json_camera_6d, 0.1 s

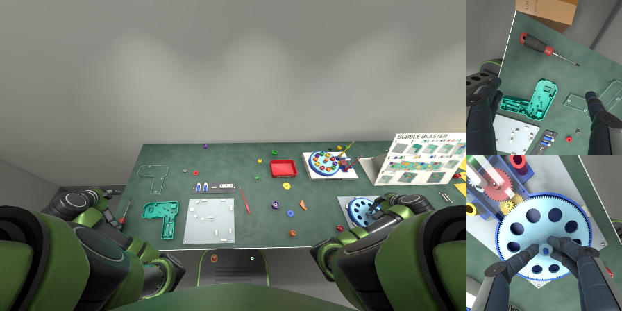R 660 273 743, -3 62 78, -53 66 -54, 13, tips 0 -16 145, 12 13 147, -12 15 146. L -481 222 643, 0 57 82, -34 -77 54, 126, tips 0 75 145, 12 -74 147, -12 -74 147. Base. Head 0 54. Camera 1565, 0 -58 -81
{"right": {"position": [0.660, 0.273, 0.743], "rotation": [0.848, 0.430, -0.309, -0.529, 0.657, -0.537], "gripper": 0.013, "thumb": [0.000, -0.016, 0.145], "index": [0.012, 0.013, 0.147], "middle": [-0.012, 0.015, 0.146]}, "left": {"position": [-0.481, 0.222, 0.643], "rotation": [-0.940, 0.278, -0.197, -0.340, -0.770, 0.540], "gripper": 0.126, "thumb": [0.000, 0.075, 0.145], "index": [0.012, -0.074, 0.147], "middle": [-0.012, -0.074, 0.147]}, "base": [0.000, 0.000, 0.000], "head": [0.000, 0.950]}

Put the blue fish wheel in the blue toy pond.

{"right": {"position": [0.659, 0.274, 0.744], "rotation": [0.848, 0.431, -0.309, -0.529, 0.656, -0.538], "gripper": 0.011, "thumb": [0.000, -0.016, 0.145], "index": [0.012, 0.013, 0.147], "middle": [-0.012, 0.015, 0.146]}, "left": {"position": [-0.480, 0.221, 0.642], "rotation": [-0.940, 0.277, -0.197, -0.340, -0.770, 0.539], "gripper": 0.126, "thumb": [0.000, 0.075, 0.145], "index": [0.012, -0.074, 0.147], "middle": [-0.012, -0.074, 0.147]}, "base": [0.000, 0.000, 0.000], "head": [-0.001, 0.949]}
